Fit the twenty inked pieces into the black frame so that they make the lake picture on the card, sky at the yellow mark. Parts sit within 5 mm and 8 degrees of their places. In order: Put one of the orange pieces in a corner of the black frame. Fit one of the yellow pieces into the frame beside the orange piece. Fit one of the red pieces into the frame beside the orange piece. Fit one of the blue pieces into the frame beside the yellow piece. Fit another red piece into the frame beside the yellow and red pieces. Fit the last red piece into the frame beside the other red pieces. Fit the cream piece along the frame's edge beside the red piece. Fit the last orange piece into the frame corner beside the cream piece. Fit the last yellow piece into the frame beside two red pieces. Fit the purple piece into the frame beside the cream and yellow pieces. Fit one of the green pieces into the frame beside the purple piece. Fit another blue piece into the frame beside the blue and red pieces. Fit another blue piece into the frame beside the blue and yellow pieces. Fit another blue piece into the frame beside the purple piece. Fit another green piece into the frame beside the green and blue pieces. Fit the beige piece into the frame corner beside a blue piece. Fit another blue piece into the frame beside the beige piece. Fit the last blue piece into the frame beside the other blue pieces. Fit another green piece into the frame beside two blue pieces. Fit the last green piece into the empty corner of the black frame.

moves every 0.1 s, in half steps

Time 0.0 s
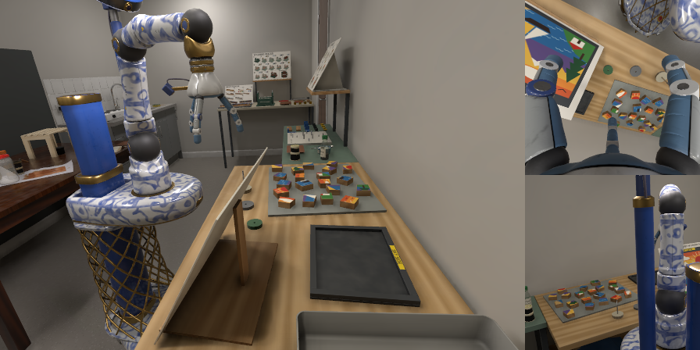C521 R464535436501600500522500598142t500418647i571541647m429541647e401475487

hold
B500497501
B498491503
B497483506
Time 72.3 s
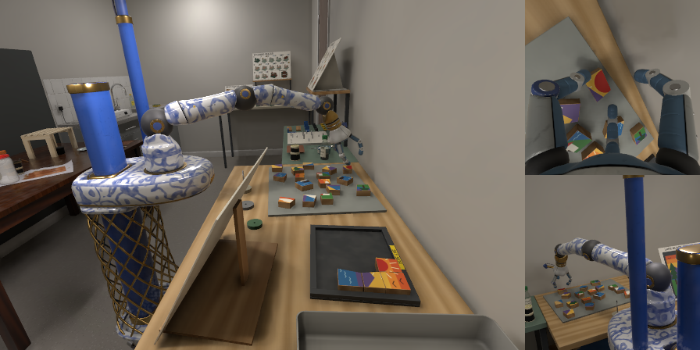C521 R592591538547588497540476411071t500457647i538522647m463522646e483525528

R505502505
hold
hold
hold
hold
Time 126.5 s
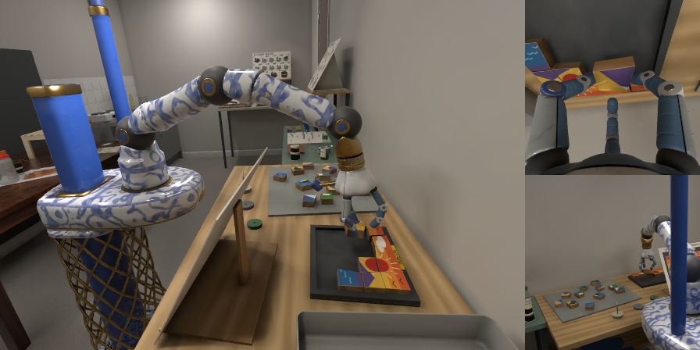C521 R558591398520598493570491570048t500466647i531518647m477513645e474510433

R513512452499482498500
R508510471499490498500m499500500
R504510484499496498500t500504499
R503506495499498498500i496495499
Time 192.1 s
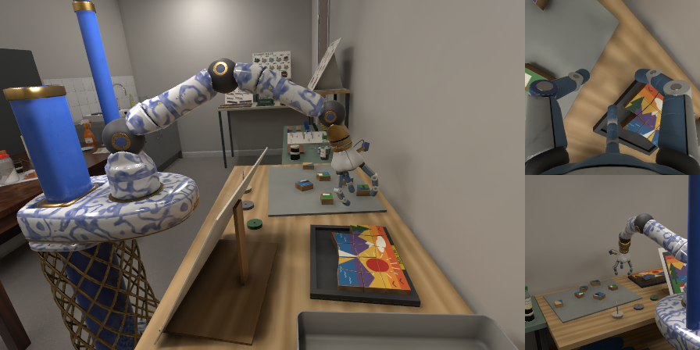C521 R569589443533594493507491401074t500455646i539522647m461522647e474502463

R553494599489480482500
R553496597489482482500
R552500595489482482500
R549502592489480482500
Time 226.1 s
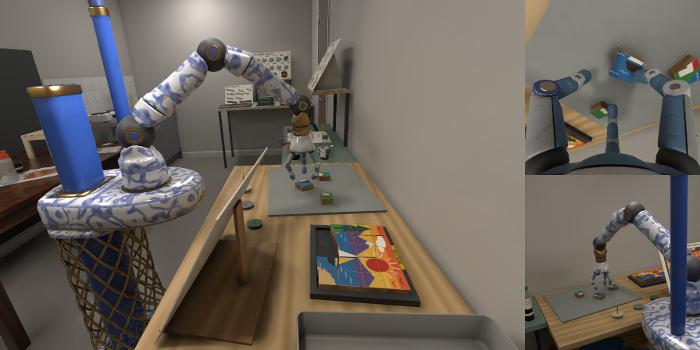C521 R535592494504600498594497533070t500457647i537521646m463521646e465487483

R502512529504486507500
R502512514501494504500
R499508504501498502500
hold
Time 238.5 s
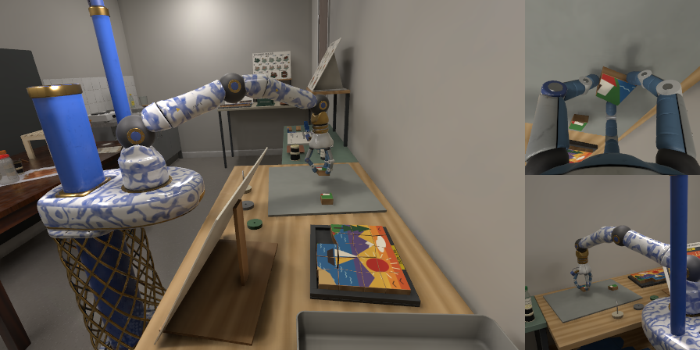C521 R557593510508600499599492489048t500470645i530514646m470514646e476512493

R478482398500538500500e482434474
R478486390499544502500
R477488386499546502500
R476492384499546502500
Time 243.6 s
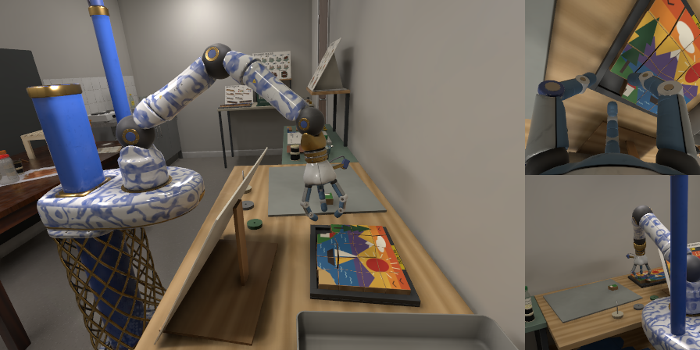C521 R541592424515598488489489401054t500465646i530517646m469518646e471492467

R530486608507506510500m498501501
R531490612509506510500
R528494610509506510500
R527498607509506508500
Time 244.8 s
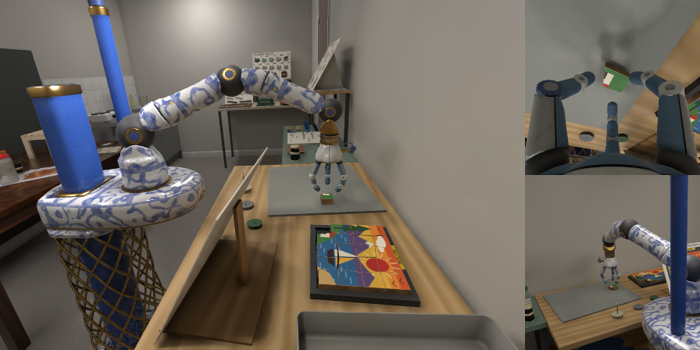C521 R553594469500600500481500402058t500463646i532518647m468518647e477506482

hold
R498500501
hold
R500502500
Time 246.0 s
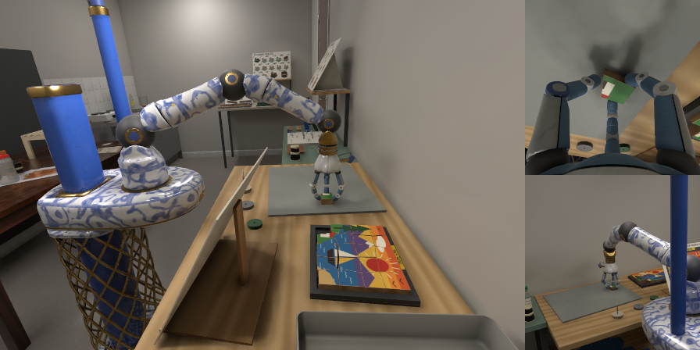C521 R552602470500600500481500402043t500472647i526514647m474515647e478510483

Rt500502498i492496496m508496496
Rt500503498
hold
hold
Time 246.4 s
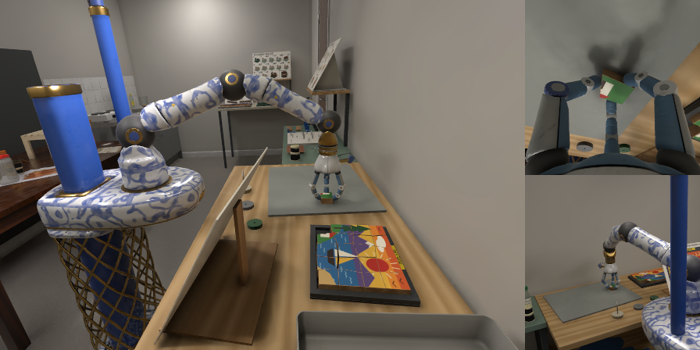C521 R552602470500600500481500402039t500473645i525512646m475512646e478510483

R500490500
R500480500
R500472500
R502470499500496500500
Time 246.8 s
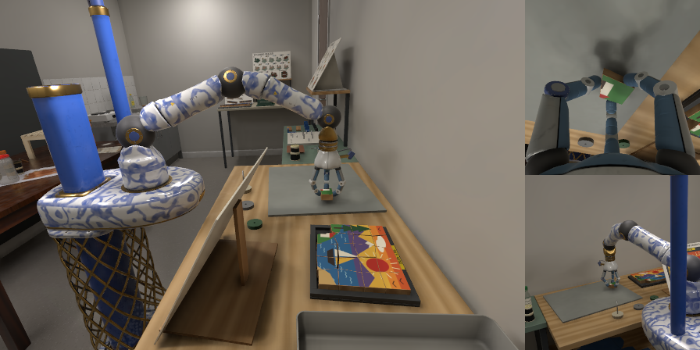C521 R552598470501600500482500402039t500473645i525512646m475512646e477508483

R501478498500486500500
R499486496501474502500
R495488483501458502500
R491486469500446500500
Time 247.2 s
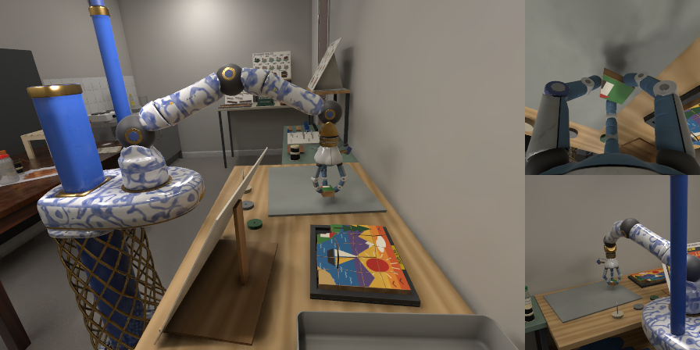C521 R552594467500600500507500400039t500474645i525512645m475512646e477505481

R489488462502438499500
R488492460502434501500
R489492455501434502500e497488476
R489492455500434500500
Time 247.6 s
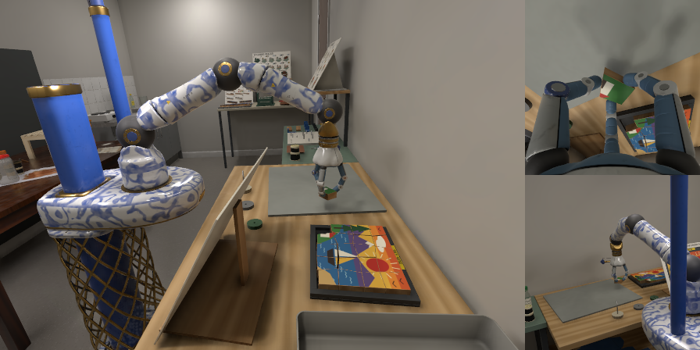C521 R549593458499600500554500416039t500474645i525512645m475512646e476501475

R488494458500434500500
R488494458501434502500
R490494457501434502500
R489496455502434499500
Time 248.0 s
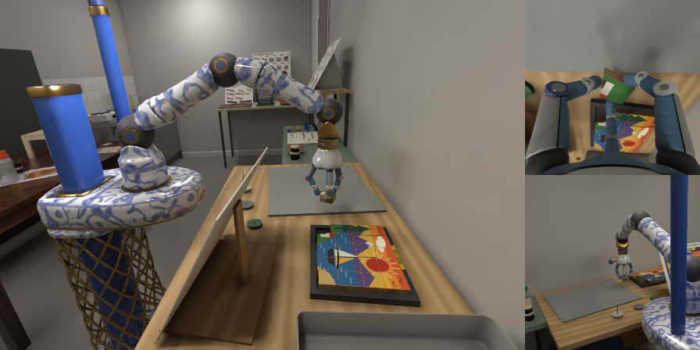C521 R546592448499600499589501454039t500474645i525512645m475512646e475498467

R487498456502436499500
R487496456500436500500
R490496457500434500500
R490498457500434500500
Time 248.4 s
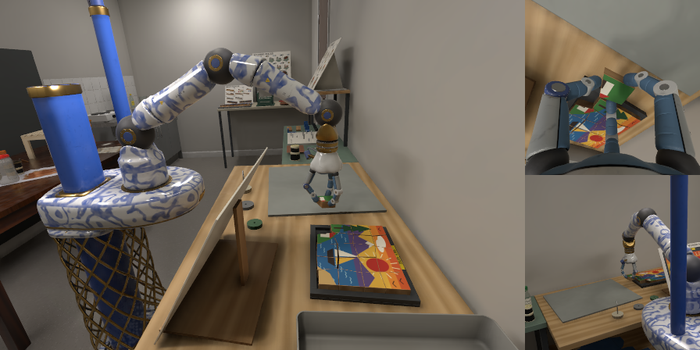C521 R544591438500600499600501503039t500474645i525512645m475512646e473496459

R487500456500434500500
R487500456500434500500
R490500457500434500500
R490500457502434499500
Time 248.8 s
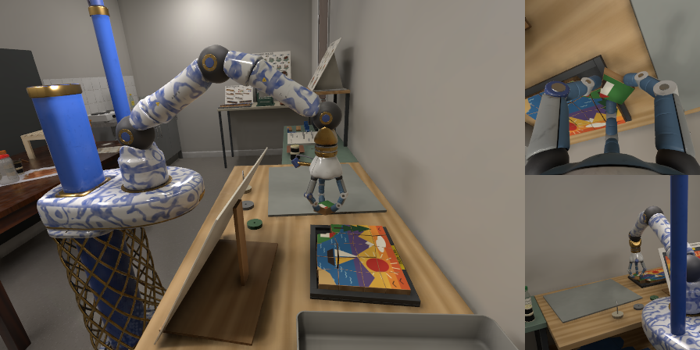C521 R541591428500600499586501552039t500474645i525512645m475512646e471494451

R488502458502434499500
R488504460500434500500
R490504465499434498500
R491506469499436498500
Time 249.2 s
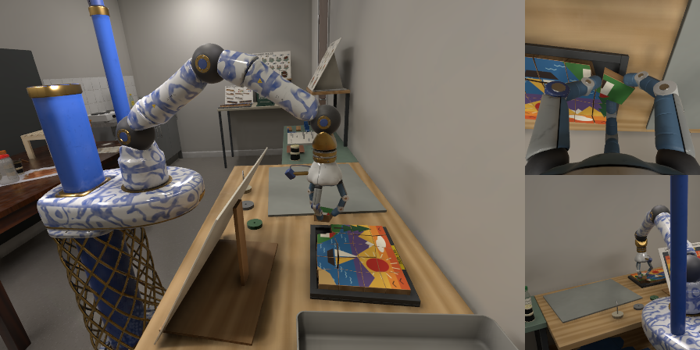C521 R539592420501600499549501587039t500474645i525512645m475512646e469494443

R493506477500446500500
R495508485500458500500
R499506490500474500500
R499504496500486500500
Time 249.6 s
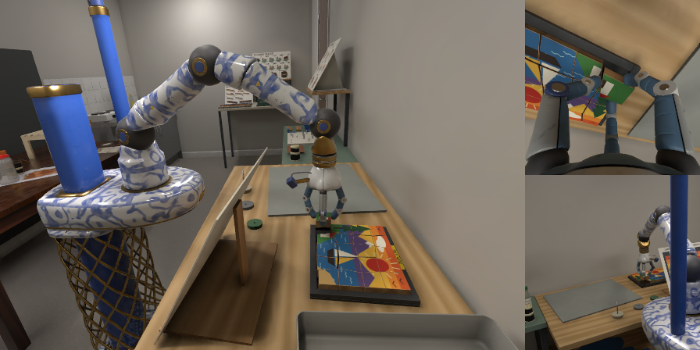C521 R538594416501600499523501597039t500474645i525512645m475512646e468495438

hold
hold
hold
R498508499500496500500
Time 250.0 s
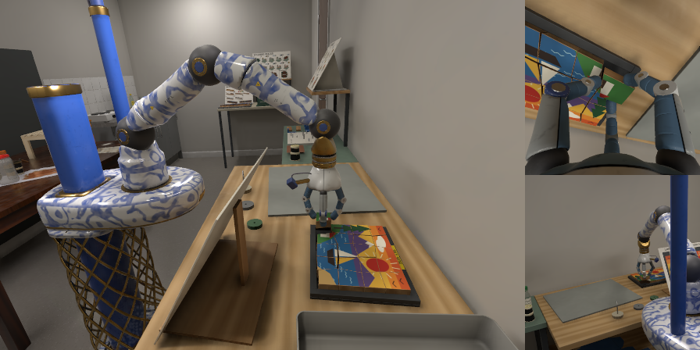C521 R538594416501600499522501598039t500474645i525512645m475512646e468495438

R498516499500492500500
R498518501
R498516501
R501510498
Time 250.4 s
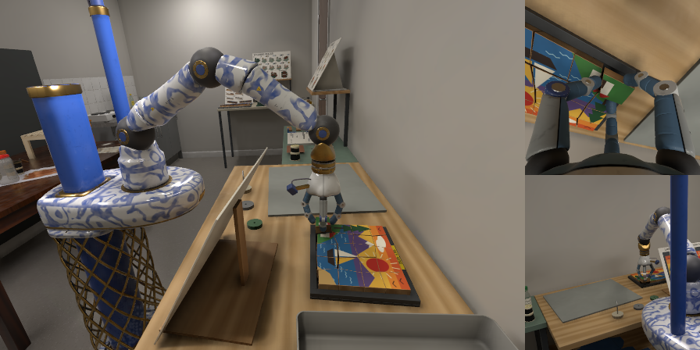C521 R537598416501600499519501598039t500474645i525512645m475512646e469497438

R503506495498500499500
R498508501480500487500
R495512510465500475500
R492508515468500476500
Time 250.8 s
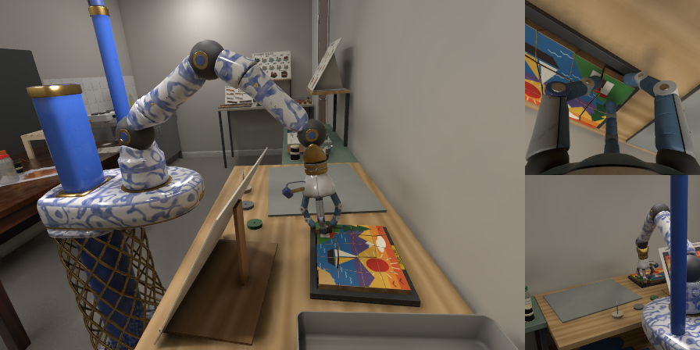C521 R537600417513598483520515597039t500474645i525512645m475512646e468492444

R493504510477500484500i494499499m505499499
R497502503487500491500i498500500m502500500
R499500498t500499500i501500500m499500500
Rt500498500i501501500m499501500
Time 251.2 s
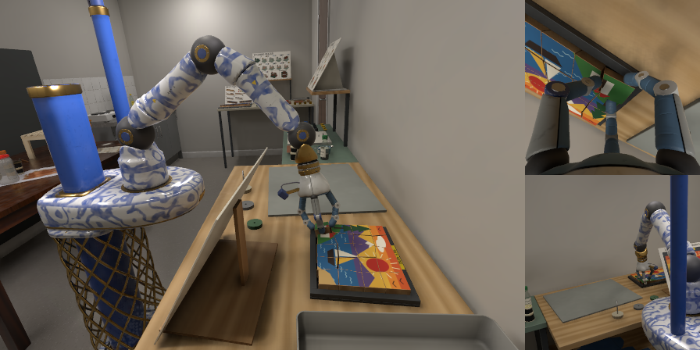C521 R537601417518595475521521595041t500473645i527512646m474512646e467489451

Rt500497500i501501499m498501499
Ri501501500m498501500
Ri501501500
Rt500498501i501502501m499502501
Rt500497501i501503500m499503500
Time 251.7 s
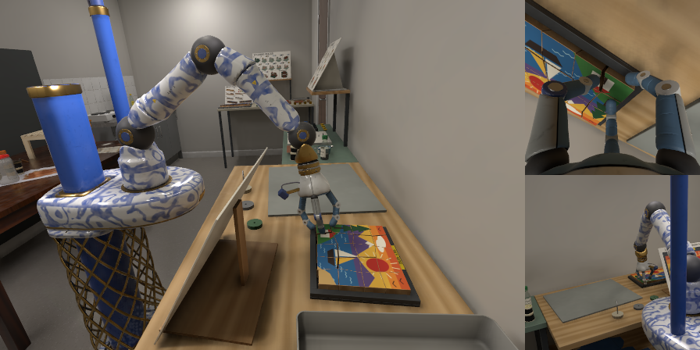C521 R537601417518595475521521595046t500470645i528514646m472514646e467489451

R499498498t500497501i501503500m499503500
R499492498m499503501
R501484502i500501501
R500470508t500499501e489486514
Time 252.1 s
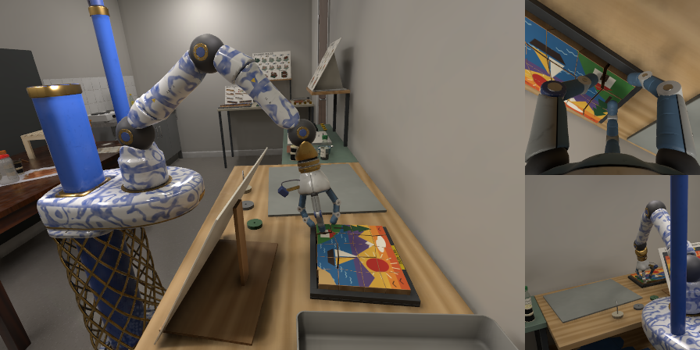C521 R537598417518595475521521595050t500468646i529516646m471517647e467488451

R501458516t500496501i503502501m497502500
R503448532502500501500t500490500i508505500m493504500
R504440549506500505500t500486500i512507500m488507500
R507430565508500506500t500488500i511506500m489506500
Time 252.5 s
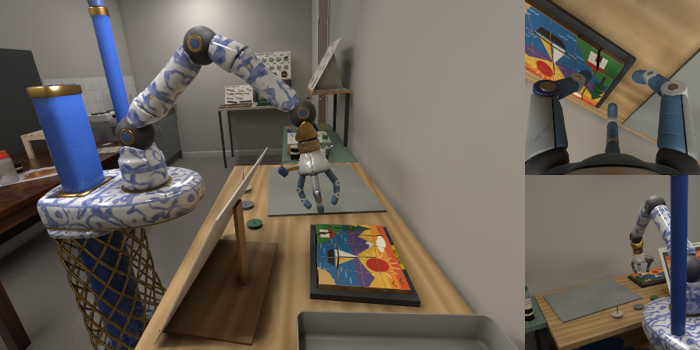C521 R538586426517596478520519596071t500456647i537521647m463522647e462482455

R509426572510500507500i507504500
R506432571512500511500
R506442563514500511500
R506454550511500509500
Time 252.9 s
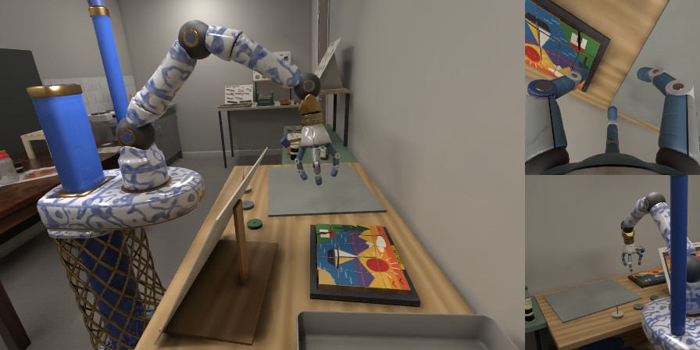C521 R539572441511598486519512597081t500452647i542524647m458524647e459478459

R505468538509500508500
R504482528
R501494516505500503500
R500498506502500501500
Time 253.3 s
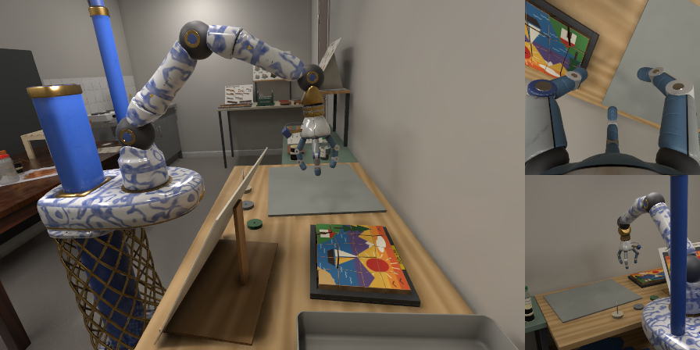C521 R539568446507599490519509598081t500452647i542524647m458524647e459478459

hold
R500500500
hold
hold
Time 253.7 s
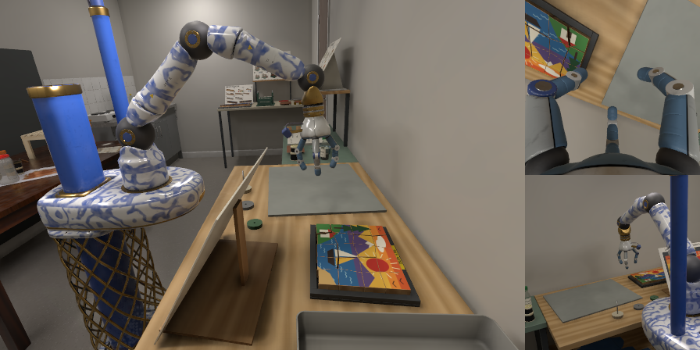C521 R539568446507599490519509598081t500452647i542524647m458524647e459478459

hold
hold
hold
hold
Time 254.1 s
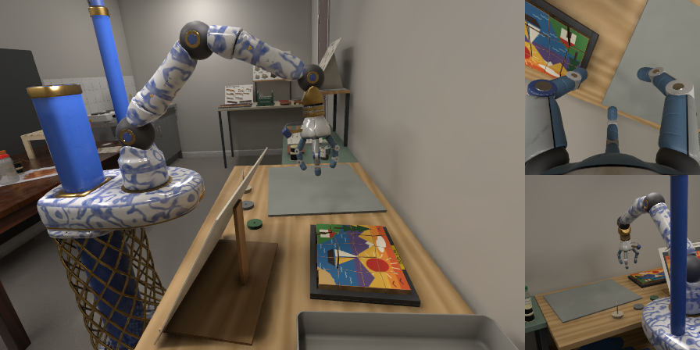C521 R539568446507599490519509598081t500452647i542524647m458524647e459478459

done
